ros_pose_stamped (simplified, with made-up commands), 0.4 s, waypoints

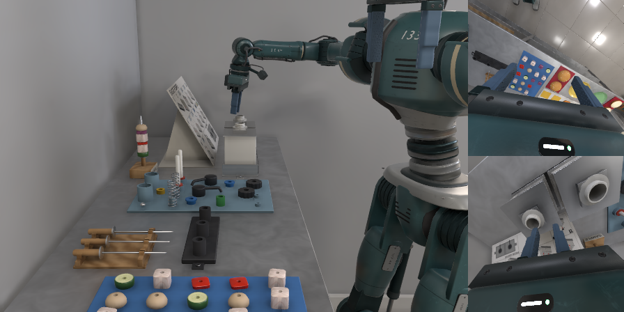R 328 -577 1059, 11 -7 -99, 50 86 -1, 28. L 351 347 1294, 0 0 -100, 0 100 0, 110. Base. Camera 763 942 1341, -26 -93 -27, -96 27 0
right_pose: {position: {x: 0.3281, y: -0.5769, z: 1.0589}, orientation: {x: 0.260, y: 0.963, z: -0.019, w: 0.061}}
right_gripper: {position: 0.0277}
left_pose: {position: {x: 0.3509, y: 0.3475, z: 1.2944}, orientation: {x: -0.001, y: 1.000, z: -0.001, w: 0.000}}
left_gripper: {position: 0.1100}
base: {forward: 0.0000, left: 0.0000, turn_left: 0.000}

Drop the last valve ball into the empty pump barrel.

right_pose: {position: {x: 0.4362, y: -0.4813, z: 1.0478}, orientation: {x: 0.212, y: 0.972, z: -0.024, w: 0.096}}
left_pose: {position: {x: 0.3512, y: 0.3476, z: 1.2942}, orientation: {x: -0.001, y: 1.000, z: -0.001, w: 0.000}}
base: {forward: 0.0001, left: 0.0001, turn_left: 0.000}
